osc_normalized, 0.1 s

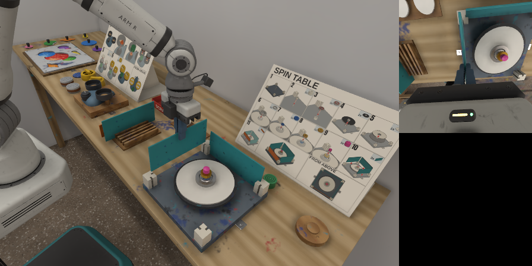R 381 -361 997, -1 0 -100, -21 -98 0, 3. Base. Camera -61 -725 1443, 66 44 -61, 58 -81 4

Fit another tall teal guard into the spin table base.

[0.003, -0.002, -0.020, 0.002, -0.007, -0.007, 1.00, 0.000, 0.000, 0.000]
